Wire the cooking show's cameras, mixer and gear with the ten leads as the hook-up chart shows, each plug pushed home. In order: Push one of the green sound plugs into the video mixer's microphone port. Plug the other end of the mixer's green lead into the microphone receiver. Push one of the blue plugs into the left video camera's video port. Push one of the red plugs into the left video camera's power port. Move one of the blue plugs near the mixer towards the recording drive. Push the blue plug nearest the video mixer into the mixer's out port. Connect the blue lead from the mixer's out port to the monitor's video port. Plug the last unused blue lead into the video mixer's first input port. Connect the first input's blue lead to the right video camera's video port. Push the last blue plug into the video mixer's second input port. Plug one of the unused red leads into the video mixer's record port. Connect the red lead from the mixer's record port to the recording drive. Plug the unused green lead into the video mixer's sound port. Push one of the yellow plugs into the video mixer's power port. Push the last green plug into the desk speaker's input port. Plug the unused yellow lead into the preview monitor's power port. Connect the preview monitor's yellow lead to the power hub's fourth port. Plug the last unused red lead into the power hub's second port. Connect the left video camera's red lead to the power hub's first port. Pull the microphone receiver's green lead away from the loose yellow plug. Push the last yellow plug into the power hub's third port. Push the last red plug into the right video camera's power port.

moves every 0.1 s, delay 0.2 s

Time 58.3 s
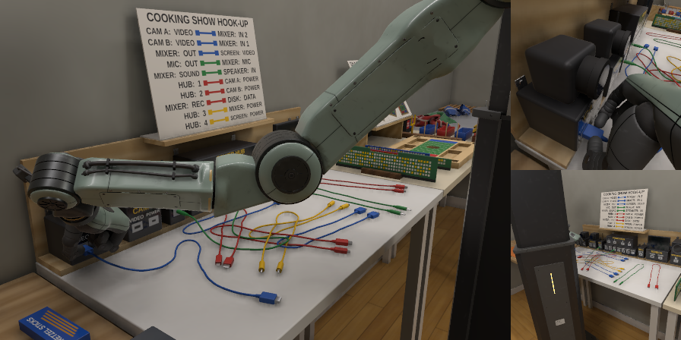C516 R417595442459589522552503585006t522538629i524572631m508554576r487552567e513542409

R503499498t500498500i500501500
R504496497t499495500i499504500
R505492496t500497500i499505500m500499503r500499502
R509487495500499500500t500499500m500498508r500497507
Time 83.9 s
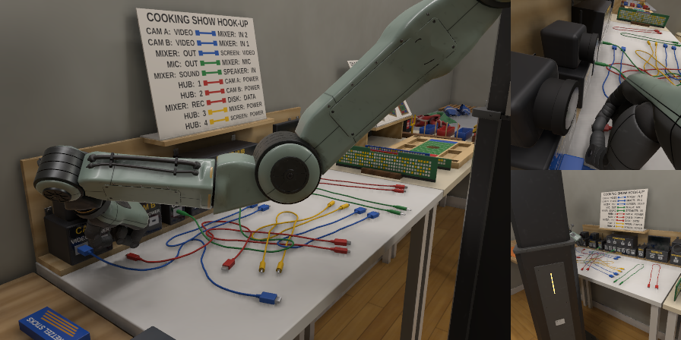C516 R428594448467589530572503570000t521546627i526560626m508554576r487552567e514543411

R502500501500499500500t501495502i498510503m500499510r500497509
R505502502500496501500t502492502i498513503r500499507
R510504504500492501500t501490502i498514501m500500503r500500504
R516506506500488501500t500492500i499509500m500500503
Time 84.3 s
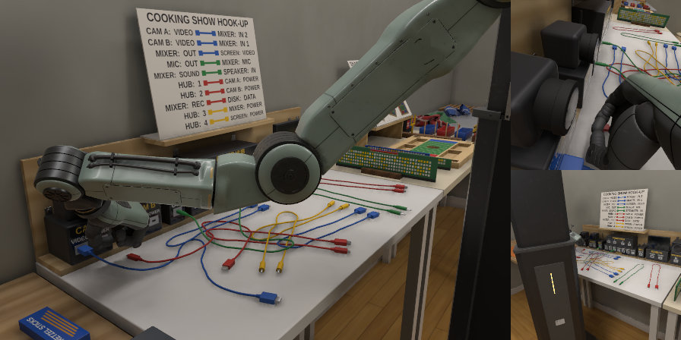C516 R428594448467590530571503570000t521546628i525563630m508552585r487548576e514544411

R520508508500485502500t500495500
R521508509500483502500
R518507508500485501500m500500501
R513505505500490501500
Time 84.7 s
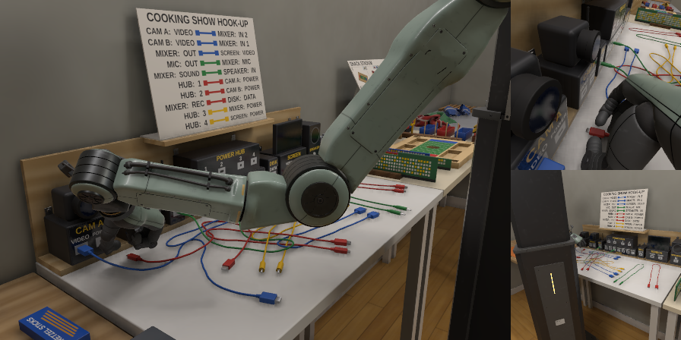C516 R434597450460589523558505582009t522536629i524577630m508552589r487548580e528555413

R507503503501494501500
hold
hold
hold
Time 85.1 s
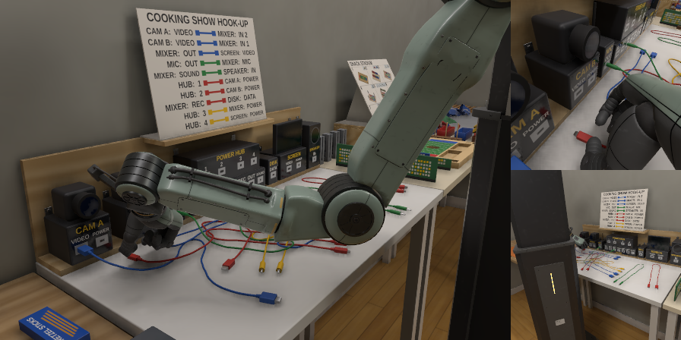C516 R440599452456588515543506590010t522536629i524577630m508552590r487548580e541563415

R498505500
R495509501
R494512502
R495513502
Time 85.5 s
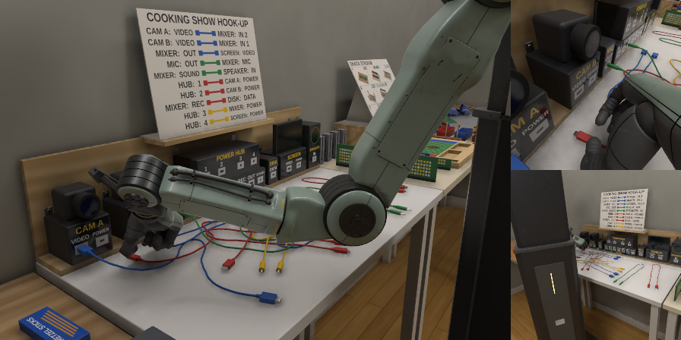C516 R440600452456588516542505590010t522536629i524577630m508552590r487548580e541562415

R498510501
R500506500
hold
R500501499
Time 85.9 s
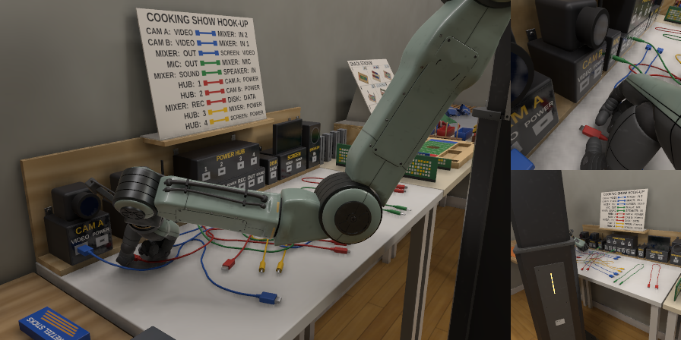C516 R438605453456588516543505590010t522536629i524577630m508552590r487548580e539562415

hold
R500500500
Rt500502500i500498500
R500501500t500505500i500495500
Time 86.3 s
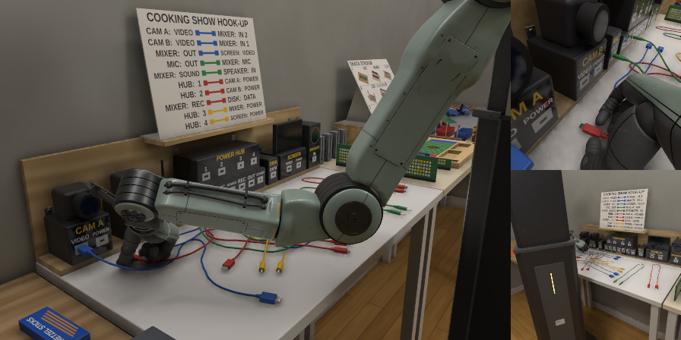C516 R438606453456588516543505590010t522535629i524577630m508552590r487548580e539562415

R500502500
Ri501495501
Ri501496501
Rt500501500i501496501
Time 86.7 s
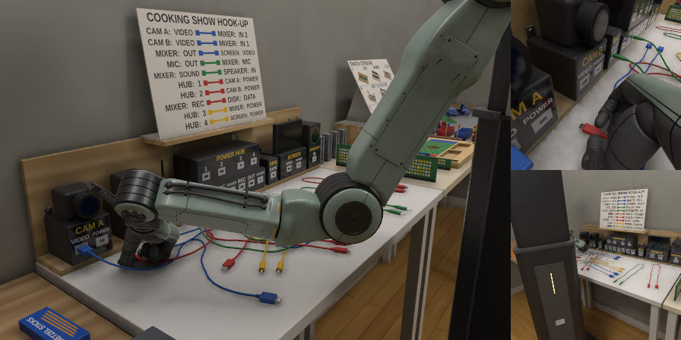C516 R438606453456588516543505590004t522540629i524573630m508552590r487548580e539562415

R500501500t500498500i499500500
R500499500t501507496i501493496m500500498r500500498
R500496500t502517490i503485490m500499496r500500496
R500489500t503520489i504482489
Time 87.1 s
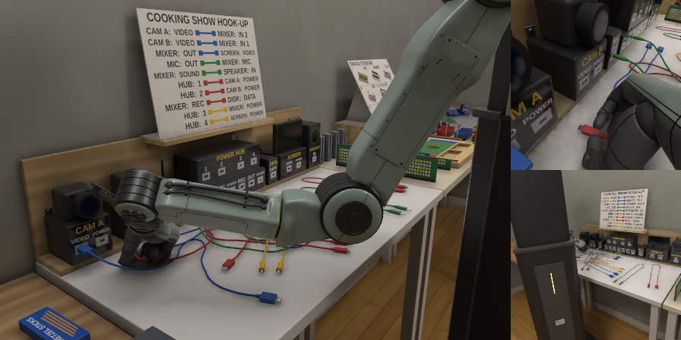C516 R438606453456588516543505590003t522539629i524570631m508552590r487548580e539562415

R500484500t501514493i501486491m500500496r500500496
R500484500t501511496i499488494m500500496r500500497
R500487500t502510496i502489494m500500496r500500497
R500493500m500500496r500500497
